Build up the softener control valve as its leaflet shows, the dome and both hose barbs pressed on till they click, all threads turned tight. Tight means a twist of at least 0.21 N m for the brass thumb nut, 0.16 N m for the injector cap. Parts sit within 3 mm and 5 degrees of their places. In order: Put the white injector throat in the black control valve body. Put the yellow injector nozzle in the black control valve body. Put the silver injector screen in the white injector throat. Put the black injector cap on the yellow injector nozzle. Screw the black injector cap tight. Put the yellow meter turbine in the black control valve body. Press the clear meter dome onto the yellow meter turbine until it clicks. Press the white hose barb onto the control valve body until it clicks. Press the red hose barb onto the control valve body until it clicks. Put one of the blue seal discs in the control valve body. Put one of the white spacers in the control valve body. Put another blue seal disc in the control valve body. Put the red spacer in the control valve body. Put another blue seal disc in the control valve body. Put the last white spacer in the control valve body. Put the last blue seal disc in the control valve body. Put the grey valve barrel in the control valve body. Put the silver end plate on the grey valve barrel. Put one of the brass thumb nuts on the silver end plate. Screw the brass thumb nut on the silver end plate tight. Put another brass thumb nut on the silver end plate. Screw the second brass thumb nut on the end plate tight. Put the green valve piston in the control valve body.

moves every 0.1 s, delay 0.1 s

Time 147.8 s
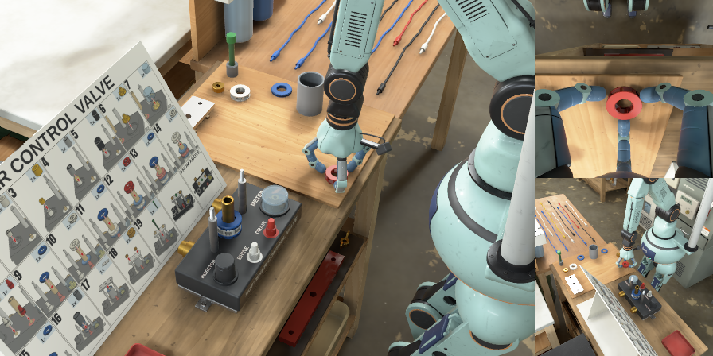C545 R537764515500600500416500445046t500467634i526515633m474515633e553616509

Rt500504499m505497499
R500499500t500501501i500499500m500499500
R500496500i497498498m503498498
R500492500t500503499i494496497m506496497
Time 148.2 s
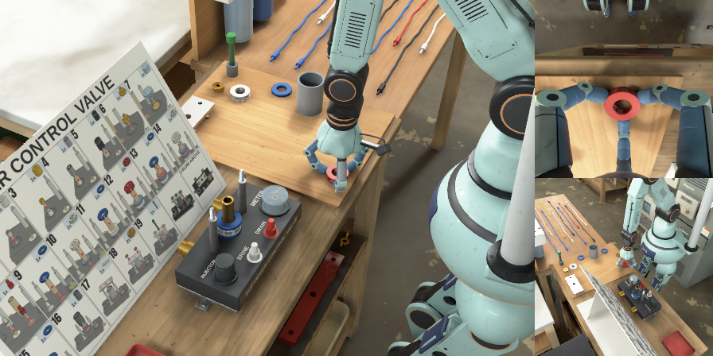C545 R537764515500600500416500445042t500469633i524514633m476514633e553616509

R500486500t500506497i491495495m509495495
R499481499i492496496m508496496
R493475493
R484471487i493497497
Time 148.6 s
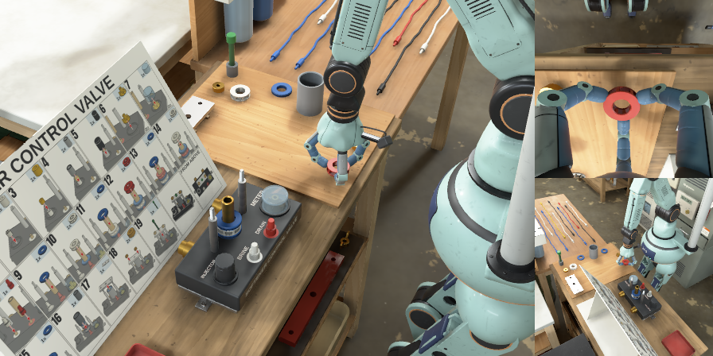C545 R537758515500600500416500445040t500469633i523513632m477513632e558612507

R476468481499500500500
R471467476
R468467474
R467469473
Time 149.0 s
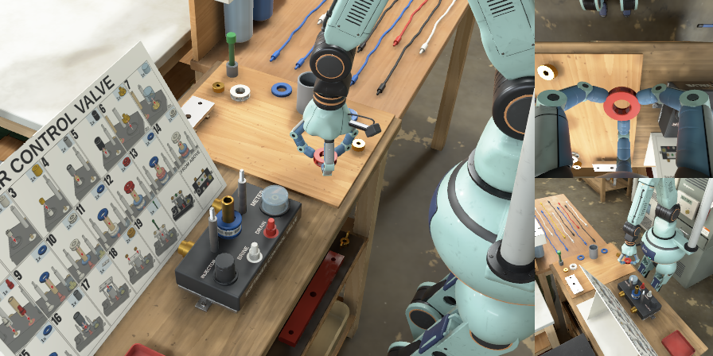C545 R526743506500600500416500446040t500469633i523513632m477513632e568604497

R466471472
R465472472
R465474471
R464476470
